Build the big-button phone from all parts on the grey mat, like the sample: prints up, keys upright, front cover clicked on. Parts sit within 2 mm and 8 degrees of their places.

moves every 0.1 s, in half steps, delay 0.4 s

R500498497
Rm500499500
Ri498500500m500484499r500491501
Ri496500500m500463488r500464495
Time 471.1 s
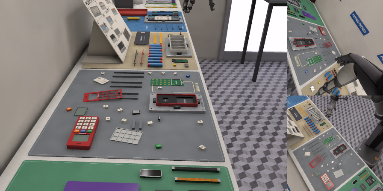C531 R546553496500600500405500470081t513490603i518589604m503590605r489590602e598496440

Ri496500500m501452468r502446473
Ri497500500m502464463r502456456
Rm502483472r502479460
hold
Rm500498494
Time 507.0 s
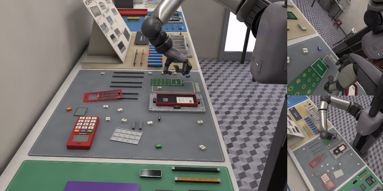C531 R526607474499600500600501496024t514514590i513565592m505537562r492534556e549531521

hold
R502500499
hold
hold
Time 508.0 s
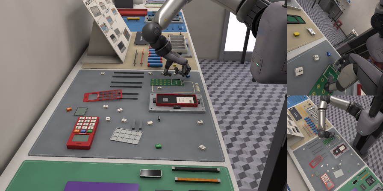C531 R527612479500600500600500496024t514514590i513565592m505537562r492534556e549533522

hold
hold
Rt500504500i500496500
hold
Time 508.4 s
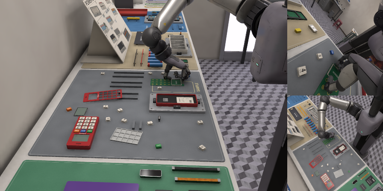C531 R527617480500600500600500494024t514514590i513565591m505537562r492534556e548535522

Ri500495501
Rt500499500i500500501
Rt500501500i500498500m500500499r500500499
Rt500503499i500497499m500500497r500500497
R500498497t500504499
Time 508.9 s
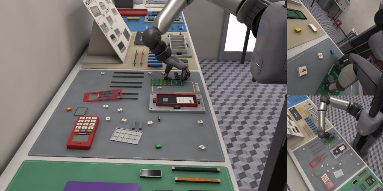C531 R527617480500600500600500494021t513516591i514563591m505537562r492534556e548536522

R500482497i500496499m500500497
R501462494500496500500m500500497r500500498
R492446486500482500500r500500498
R483444475500464500500m500500497r500500498
R464456462503444500500
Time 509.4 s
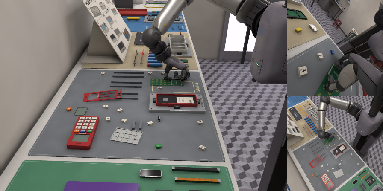C531 R527616480500600500600500494021t513516590i514562591m505537559r492534553e548535522

R450468450503430500500r500501498
R438482445503422500500
R433490441503420500500
R431496442503420500500
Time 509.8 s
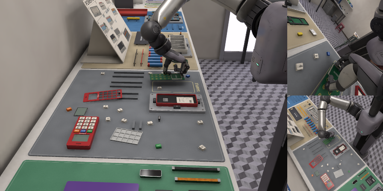C531 R524608477500600500599500511020t513516591i514562591m505537556r492534551e546531518

R431498445503420500500
R435498447503420500500
R439498449503420500500
R446498451502420503500
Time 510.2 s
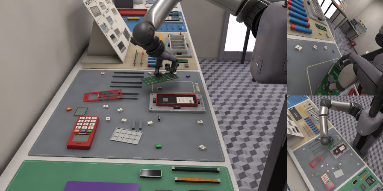C531 R513606468499600502584500555020t513516591i514562591m505537555r492535549e536530502

R453498453502418503500
R464498457502418503500
R476498460501418502500
R488498463500418503500e505486496
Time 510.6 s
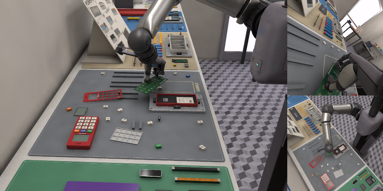C531 R502606459499600503549498587020t513516591i514562591m505537555r492535549e532531489

R499500467500418503500
R512500470501418504500
R522498473501418504500
R533498474500418503500
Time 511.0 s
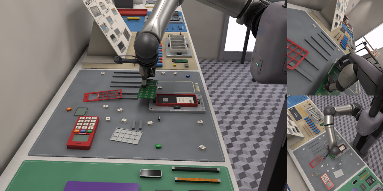C531 R497606452496600502502498600020t513516591i514562591m505537555r492535549e532529484

R541498475500420503500
R548500477500420503500
R550498476500420503500
R551498474498418501500
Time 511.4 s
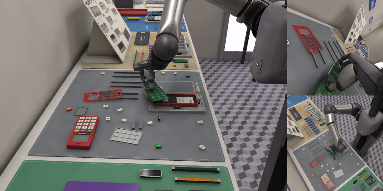C531 R499606447493600500455497589020t513516591i514562591m505537555r492535549e534525487

R550498473498420501500e521490542
R543500471498424501500
R535500470498430501500
R522502470498440501500
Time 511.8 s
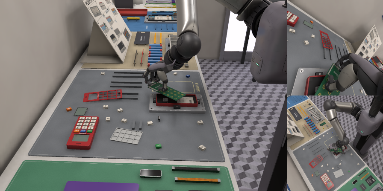C531 R507606443492600496419496558020t513516591i514562591m505537555r492535549e537520492

R512502470498450501500
R505508471500468500500
R499512473
R498512481499494498500
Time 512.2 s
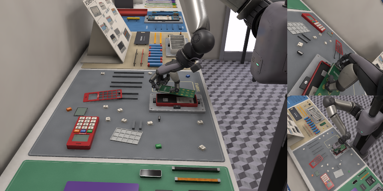C531 R513606438494600493402495519020t513516591i514562591m505537555r492535549e540519498

R497506490
hold
hold
hold
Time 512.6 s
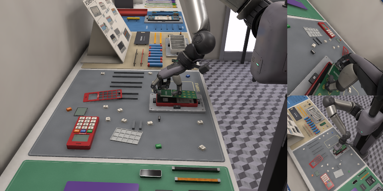C531 R514607434495600492400495505020t513516591i514562591m505537555r492535549e540520498

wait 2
R500506497498502501500
R500510497
R500512497497502500500
R500510497
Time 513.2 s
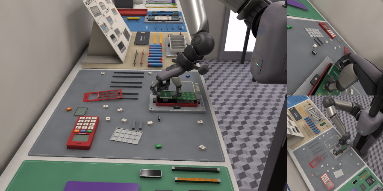C531 R513608434495599491400496504020t513516591i514562591m505537555r492535549e539521498

R502506499
R501502502
R501500502503500500500
R501500502504500499500
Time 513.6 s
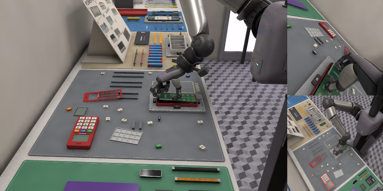C531 R513609433495599490400496505020t513516591i514562591m505537555r492535549e538522497

R500502500507500499500
R502504499512500498500
R500506497512500498500
R500504497509500498500
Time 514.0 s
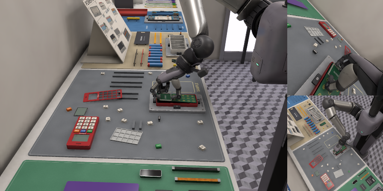C531 R513610434495599490400496505020t513516591i514562591m505537555r492535549e538522497

hold
R502500499503500500500
R502500499
hold
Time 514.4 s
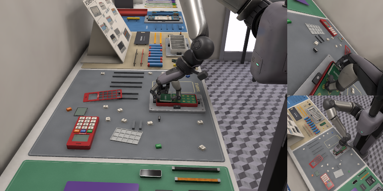C531 R513611434496600496400496505020t514516591i514562591m505537555r492535549e537521494

hold
Rt500502500i501498500
Rt499500500i500499500
Rt500498500i500502500
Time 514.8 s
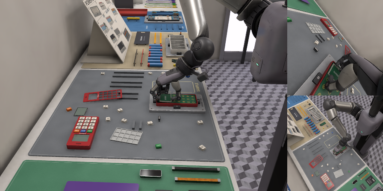C531 R513611434496600497400496505020t514516591i514562591m505537555r492535549e537521493

Rt500497500i500503500
Ri500503500m500500501r500500501
Rt500499500m500500504r500499503
R502500499m500500505r500499504
R504500499m500500505r500499504
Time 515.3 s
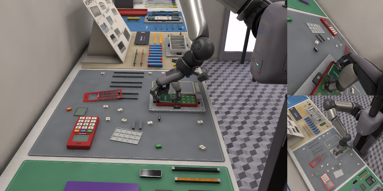C531 R513611434496600497400496505022t513515591i514562591m505537555r492535549e537521493

R507502499r500500503
R509500498m500500502r500500502
R509500498
R509500498
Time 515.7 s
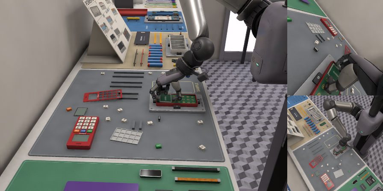C531 R514611434496600497400496505024t514514591i514564591m505537560r492534553e537521493

R508492497500502500500
R505478493500508500500
R499468486500522500500e502488483
R491468476502544499500e492494458
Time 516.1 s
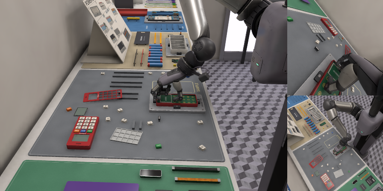C531 R515611434496600497400496505024t514514591i514565591m505537562r492534555e537521493

R489478468500566497500
R486486460500584497500
R486492457500594497500
R488496459500598497500
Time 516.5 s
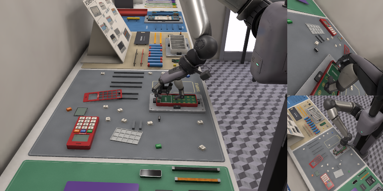C531 R515608433496600497401496512024t514514591i514565591m505537562r492534555e537520490

R489498460500598497500
R489500460500598497500
R487502462500594497500
R488502463499588498500
